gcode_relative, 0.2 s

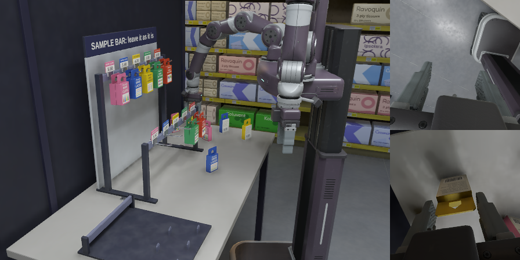R 430 -451 891, 0 0 -100, -94 34 0, 60. L 136 419 1070, 0 0 -100, 0 -100 0, 66. Base. Camera 403 1412 1480, 1 -94 -35, -100 -1 1

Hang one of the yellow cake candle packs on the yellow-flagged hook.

T1 G91 G1 X-0.1 Y-0.1 Z-10.2 A0.1 B-0.3 C0.1 S56.8
T2 G91 G1 X0.2 Y-0.3 Z0.1
